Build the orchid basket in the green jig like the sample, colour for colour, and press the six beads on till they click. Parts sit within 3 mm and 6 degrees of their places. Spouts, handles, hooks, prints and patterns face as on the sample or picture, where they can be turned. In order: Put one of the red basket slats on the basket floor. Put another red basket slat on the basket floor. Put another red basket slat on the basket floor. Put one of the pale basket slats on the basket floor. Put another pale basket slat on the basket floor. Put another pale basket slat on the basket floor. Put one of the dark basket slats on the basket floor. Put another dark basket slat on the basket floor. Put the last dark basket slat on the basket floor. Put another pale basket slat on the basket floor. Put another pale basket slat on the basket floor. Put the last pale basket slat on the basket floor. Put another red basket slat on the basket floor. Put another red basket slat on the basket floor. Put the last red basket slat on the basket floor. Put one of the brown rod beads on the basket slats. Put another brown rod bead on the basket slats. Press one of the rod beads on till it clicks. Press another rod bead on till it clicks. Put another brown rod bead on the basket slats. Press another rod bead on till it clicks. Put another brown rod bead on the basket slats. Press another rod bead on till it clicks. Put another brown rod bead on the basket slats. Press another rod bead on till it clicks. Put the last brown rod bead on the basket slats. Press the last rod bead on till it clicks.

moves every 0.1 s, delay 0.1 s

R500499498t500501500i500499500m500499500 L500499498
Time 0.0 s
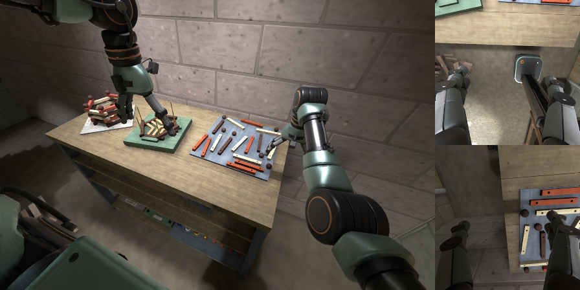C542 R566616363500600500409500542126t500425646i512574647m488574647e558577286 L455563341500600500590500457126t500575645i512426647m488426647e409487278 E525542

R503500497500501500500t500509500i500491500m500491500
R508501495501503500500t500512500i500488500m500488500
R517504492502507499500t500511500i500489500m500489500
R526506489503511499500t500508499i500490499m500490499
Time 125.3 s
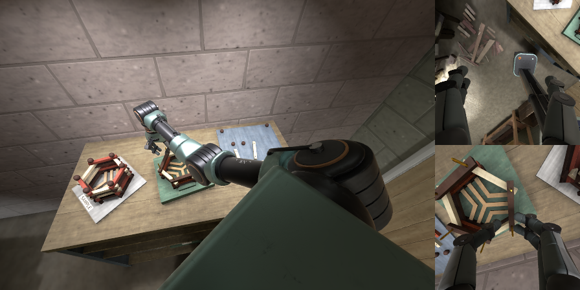C550 R437658374500600500401500516021t500481646i512519647m488518647e494603319 L381560227500600500571500570126t500575645i512426647m488426647e424485162 E455550

R545493513
R555496515499499500500
R562498517499498500500m500501500
R564500517
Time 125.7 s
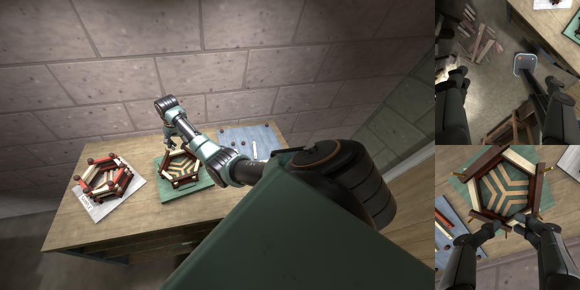C550 R461656381500600500401500513021t500481646i512519647m488518647e513612322 L381560227500600500571500570126t500575645i512426647m488426647e424485161 E455550

R562501517500499501500
R563503517
R562506517500499500500
R562510517500498500500
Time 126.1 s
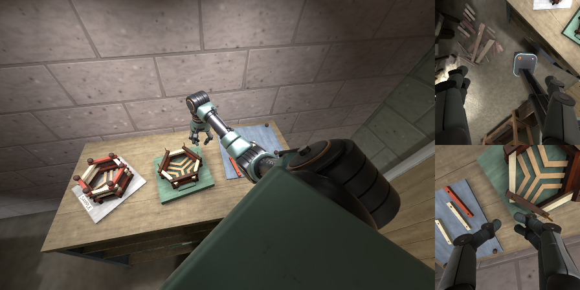C550 R484657388499600500401499512021t500481646i512519647m488519647e531615326 L381560227500600500571500570126t500575645i512426647m488426647e423485161 E455550

R562513516
R560516515500499500500
R558518515500499500500
R560520515500498499500
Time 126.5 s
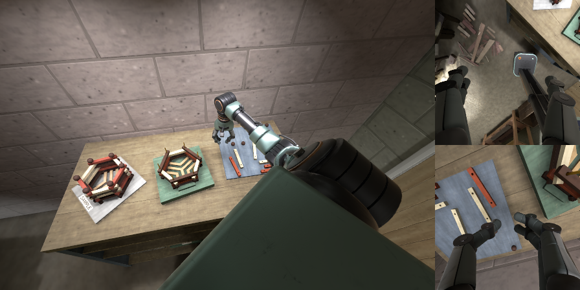C550 R511664395499600500400499510021t500481646i512519647m488519647e555610330 L380560227500600500571500570126t500575645i512426647m488426647e423485162 E455550

R559521515
R558524515
R556526514501499500500
R549527512
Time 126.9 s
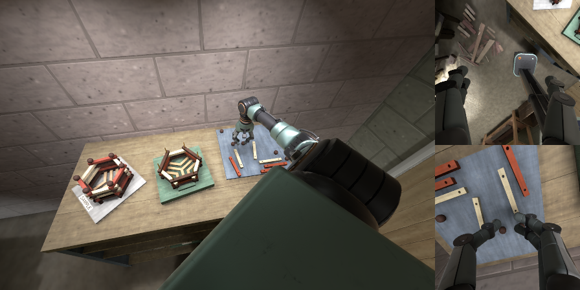C550 R537674402499600499400499508021t500481646i512519647m488519647e568604331 L380560227500600500571500570126t500575645i512426647m488426647e423485162 E455550

R541527510501499499500
R532525507
R521520504
R512513502
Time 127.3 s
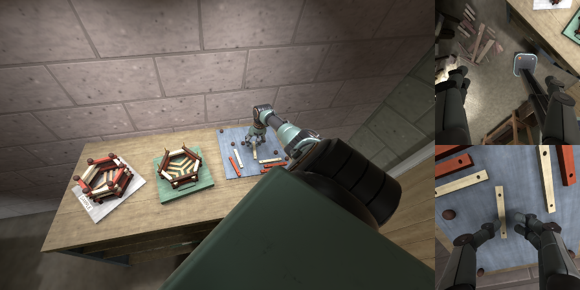C550 R553686407500600500400500507021t500481646i512519647m488519647e568602332 L380560227500600500571500570126t500575645i512426647m488426647e423485162 E455550

R507507501
hold
hold
hold
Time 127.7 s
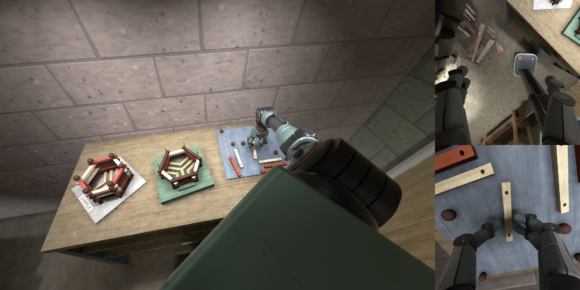C550 R556689408500600500400500507021t500481646i512519647m488519647e566602333 L380560227500600500571500570126t500575645i512426647m488426647e423485162 E455550

hold
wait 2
R499498498
hold
R500499499
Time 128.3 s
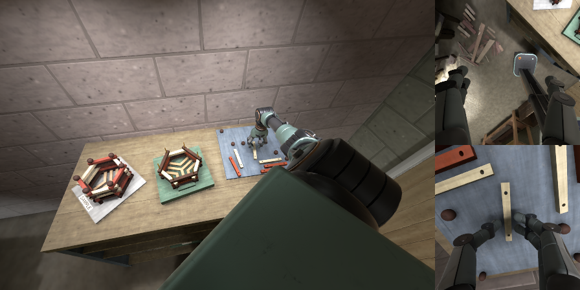C550 R556689407500600500400500507021t500481646i512519647m488519647e566603333 L380560227500600500571500570126t500575645i512426647m488426647e423485162 E455550

hold
hold
R500502499
R500506499
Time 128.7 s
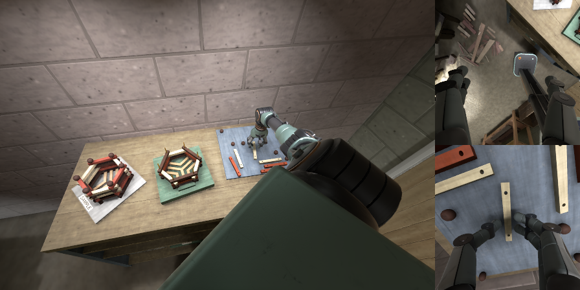C550 R556689408500600500400500507021t500481646i512519647m488519647e565603333 L380560227500600500571500570126t500575645i512426647m488426647e423485162 E455550

R500510499
R500512499
R500511499
R500510499t500505500i500495500m500496500
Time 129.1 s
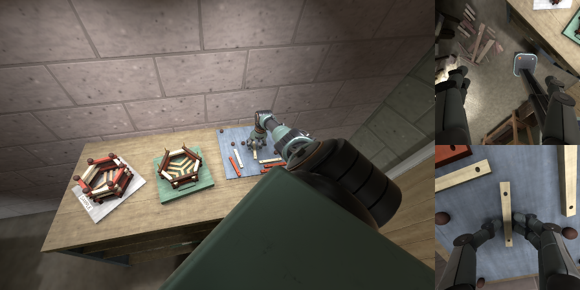C550 R556694408500600500400500507021t500481646i512519647m488519647e561603335 L380560227500600500571500570126t500575645i512426647m488426647e423485162 E455550

R500507499t500506500i500494500m500495500
R500503499i500494500m500495500
R500501498t500506500i500494500m500495500
Rt500505498i500495498m500496499
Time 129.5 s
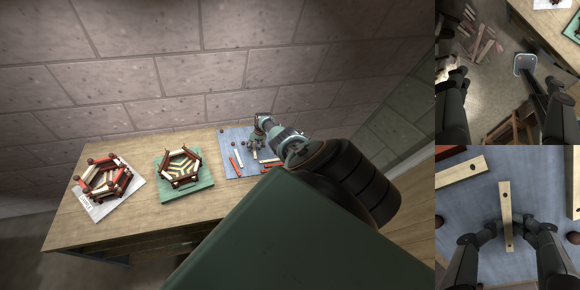C550 R556697408500600500400500507013t500485646i512515647m488515647e557603336 L380560227500600500571500570126t500575645i512426647m488426647e423485162 E455550

Rt500515493i500488495m500489496
Rt500524487i500481491m500482492
Rt500526485i500479490m500480490
Rt500526486i500478490m500479491
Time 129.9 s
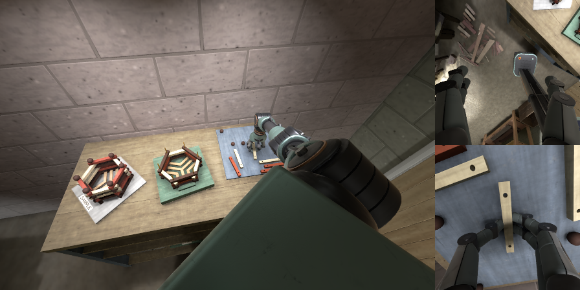C550 R556698408500600500400500507009t500487645i512513647m488514647e557603336 L380560227500600500571500570126t500575645i512426647m488426647e423485162 E455550

R501496499
R501492499m500479491
R499486499
R498479498500501500500
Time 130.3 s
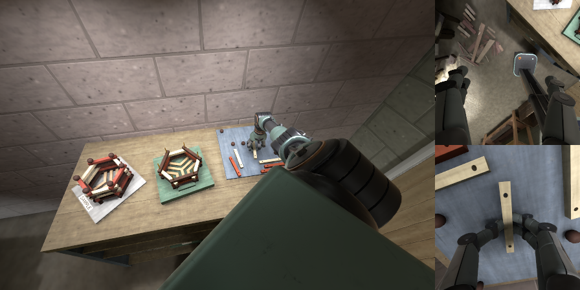C550 R555695407500600500400500507009t500487645i512513647m488514647e560603335 L380560227500600500571500570126t500575645i512426647m488426647e423485162 E455550

R492473498500503500500
R481473496499506500500
R469473495499509501500
R458473494499513501500
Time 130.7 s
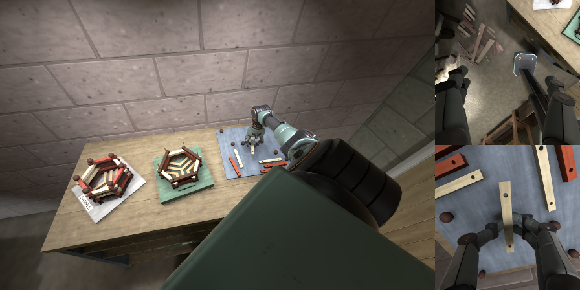C550 R549685407500600500401500513009t500487645i512513647m488514647e566603333 L380560227500600500571500570126t500575645i512426647m488426647e422485162 E455550

R451472493499516501500
R448471493499517501500
R446470492499517501500
R445471492499517501500
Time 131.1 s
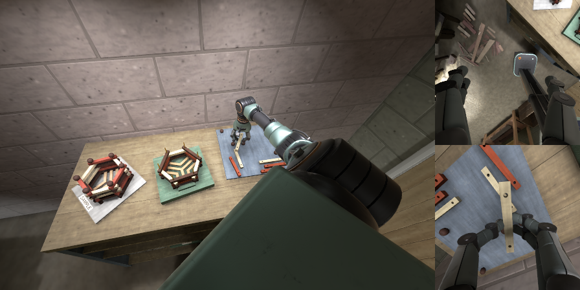C550 R528673404499600499407499537009t500487645i512513647m488514647e562605332 L380560227500600500571500571126t500575645i512426647m488426647e423485162 E455550

R446473492498518501500
R445474492498518501500
R443477492499518500500
R443482492500518500500
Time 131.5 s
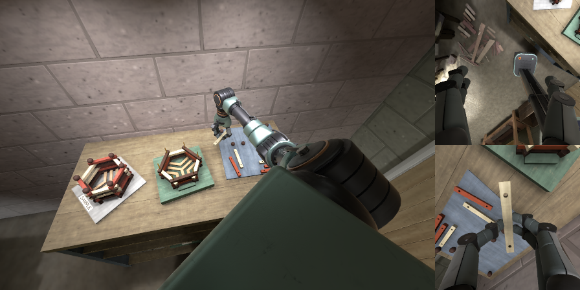C550 R503661401497600497420499560009t500487645i512513647m488514647e547608334 L380560227500600500571500570126t500575645i512426647m488426647e423485162 E455550

R442486492500518500500
R442489491500518499500
R440492490500519499500
R441496490500518499500
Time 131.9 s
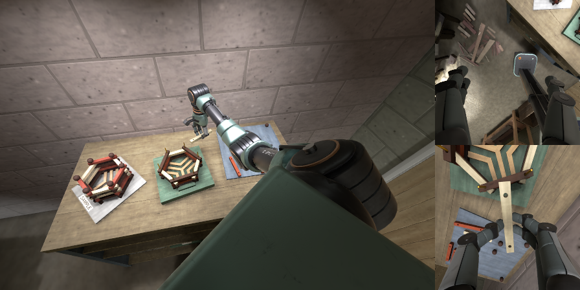C550 R477656398498600498440501580009t500487645i512513647m488514647e526607333 L381560227500600500571500570126t500575645i512426647m488426647e423485162 E455550

R443499491501516499500
R449502492501514499500
R459505493501510500500
R469507495502507500500
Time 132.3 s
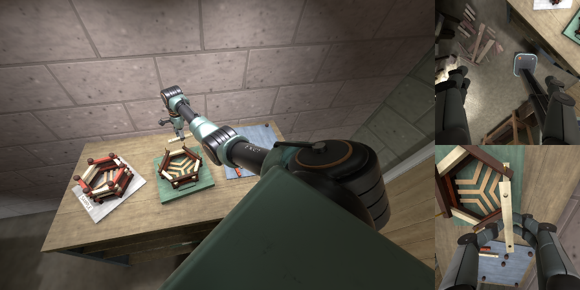C550 R453657394499600498460501592009t500487645i512513647m488514647e505598332 L381560227500600500571500570126t500575645i512426647m488426647e424485162 E455550

R480507496502505500500
R489504497
R496501498500501500500
hold
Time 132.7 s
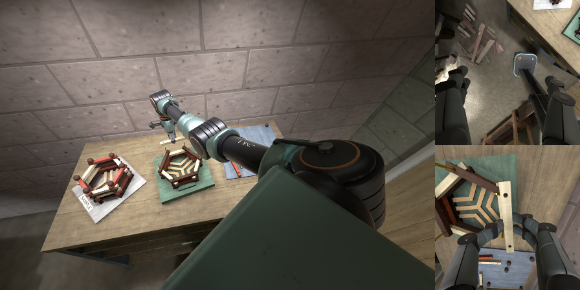C550 R444660393500600500466500594009t500487645i512513647m488514647e496590332 L381560227500600500571500570126t500575645i512426647m488426647e424485161 E455550

hold
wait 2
Rt500524487i500478489m500479490
R503499499
R504499499
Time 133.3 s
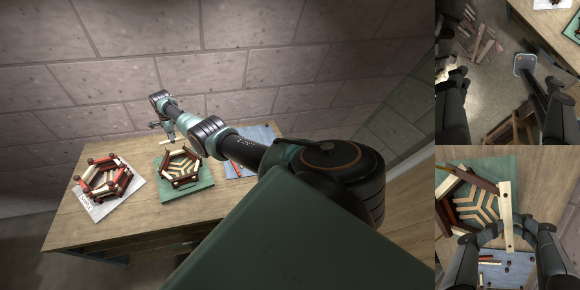C550 R444660393500600500466500594009t500487645i512513647m488514646e495589332 L381560227500600500571500570126t500575645i512426647m488426647e424485161 E455550

hold
hold
hold
R503499495
R504499492
